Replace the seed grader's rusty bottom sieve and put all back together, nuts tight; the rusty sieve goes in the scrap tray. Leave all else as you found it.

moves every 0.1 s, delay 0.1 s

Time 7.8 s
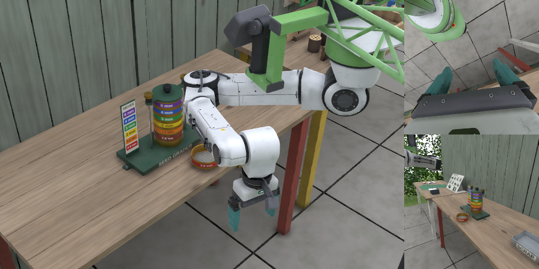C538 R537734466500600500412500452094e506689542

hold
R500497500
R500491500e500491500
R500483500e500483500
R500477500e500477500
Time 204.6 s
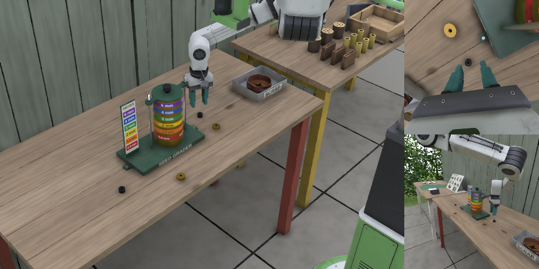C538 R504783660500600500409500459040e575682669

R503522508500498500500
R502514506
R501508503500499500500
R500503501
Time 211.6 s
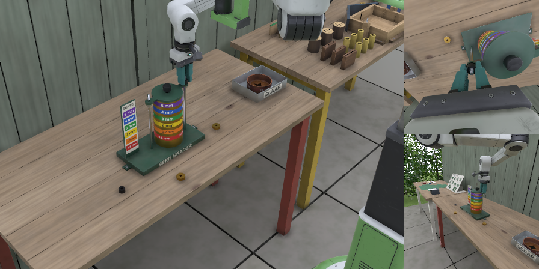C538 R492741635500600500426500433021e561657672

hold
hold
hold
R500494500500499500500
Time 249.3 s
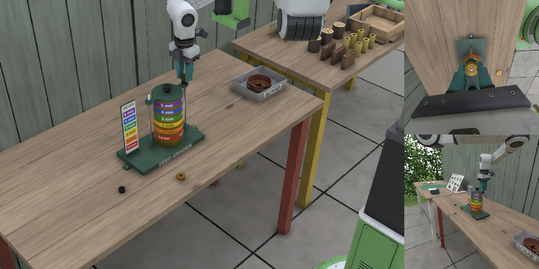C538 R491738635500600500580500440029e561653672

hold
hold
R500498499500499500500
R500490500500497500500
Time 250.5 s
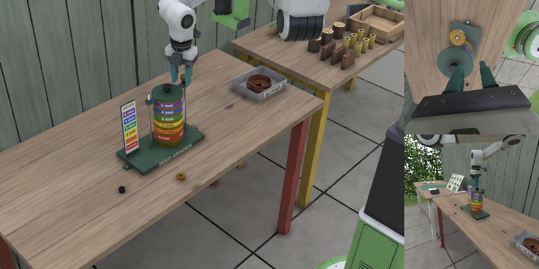C538 R489732616500600500594500467038e550649670

R490524453500484500500
R487528455500484500500
R485530457500484500500
R483533460500484500500
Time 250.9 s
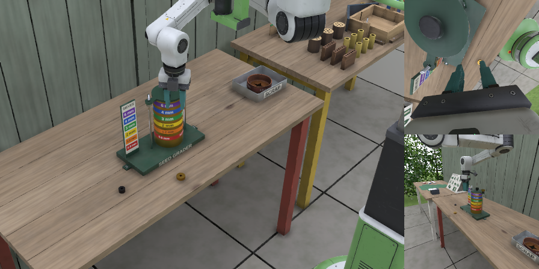C538 R484743595500600500600500490038e529657662

R481534463500484500500
R478535465499484501500
R476536467500484501500
R474536468500484500500
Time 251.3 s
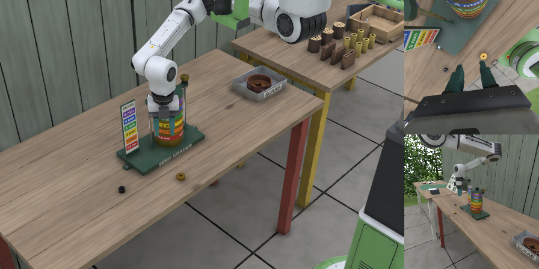C538 R475759579500600500599500515038e513669650

R473535469500485500500
R471534472500486501500
R469534474499486501500
R467532477499487500500
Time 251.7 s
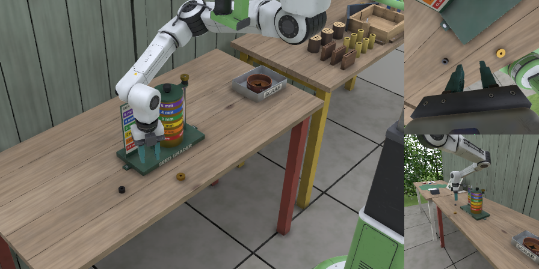C538 R463774566501600501593499537038e501679633

R467530481500488501500
R468526486500489501500
R471522490500489501500
R475517494500491501500
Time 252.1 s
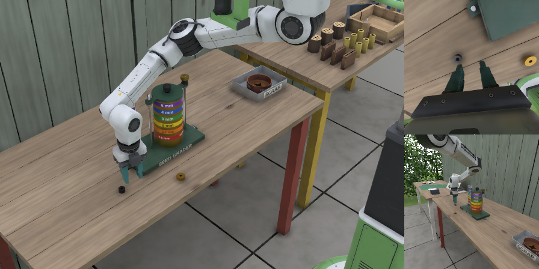C538 R450787559501600501585499553038e495689617

R481512497499493501500
R487507499499495501500
R493503499500496501500
R496501500
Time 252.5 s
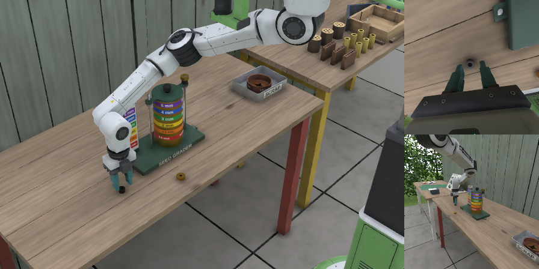C538 R443792557500600500579500561038e493693609

R498500501500499500500
hold
hold
R500503500
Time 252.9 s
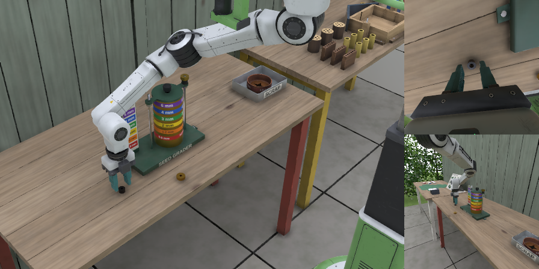C538 R442793557500600500578500563038e493693608

R500506500
R501508500
R501509501
R501508500
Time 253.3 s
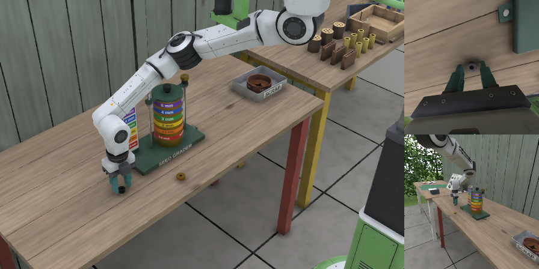C538 R442795557500600500578500563038e493695607

R500506500500500500472
hold
R500501499
hold
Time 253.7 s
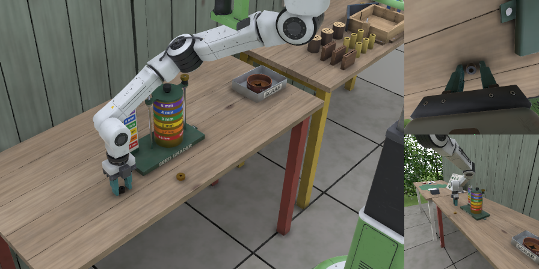C538 R442798557500600500578500563038e494696605

R500500500
hold
hold
hold
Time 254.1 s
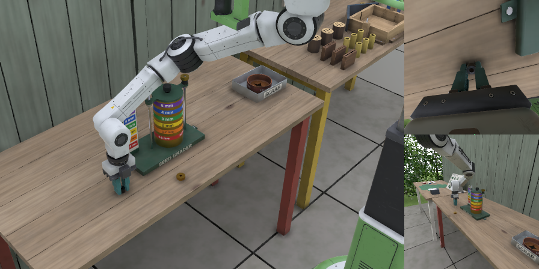C538 R442798557500600500578500563020e494696605

hold
R500491500500495500500
R501481501500490500500
R504473506500486500500
R508468511500483500500
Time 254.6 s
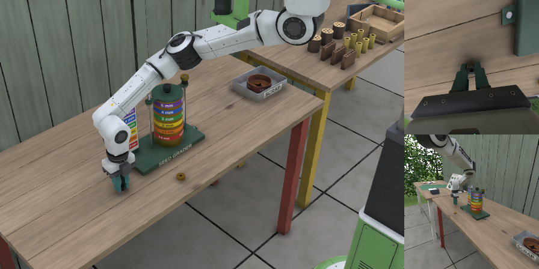C538 R442794557500600500573500568019e493694607

R510462515500482500500
R512458519500482499500
R514456522500481499500
R515455525500481499500
